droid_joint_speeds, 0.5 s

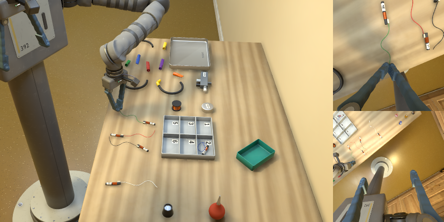R joints 129 52 -83 119 -103 141 -160, 330 -220 457, 0 0 -100, 1 -100 0, 124. L joints 79 41 -103 131 -140 97 56, 340 130 35, 0 0 -100, -14 -99 0, 0. Camera 1040 -730 944, -37 67 -64, 86 50 3

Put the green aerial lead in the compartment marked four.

[0.00, 0.00, 0.00, 0.00, 0.00, 0.00, 0.00, 0.00, 0.42, -0.03, 0.21, -0.50, 0.50, 0.21, -0.64, 1.00]
